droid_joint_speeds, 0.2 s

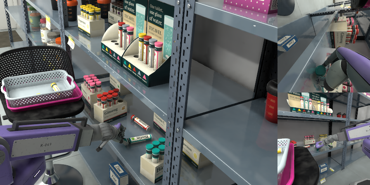R joints -63 70 52 48 -22 -117, 317 615 22, 58 43 -69, -59 80 0, 9, tips 15 25 122, 16 64 123, 6 33 79, -8 30 72, -17 30 62. Torso joints 325. Camera 739 -678 982, -24 86 -45, 96 28 2

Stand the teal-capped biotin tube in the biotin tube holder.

[0.00, 0.04, -0.009, -0.06, -0.03, 0.06, 1.00, 0.001, -0.008, 0.003, -0.002, 0.005, 0.004, 0.005, -0.005, -0.012, 0.001, -0.003, -0.011, 0.001, 0.000, -0.007, 0.000]
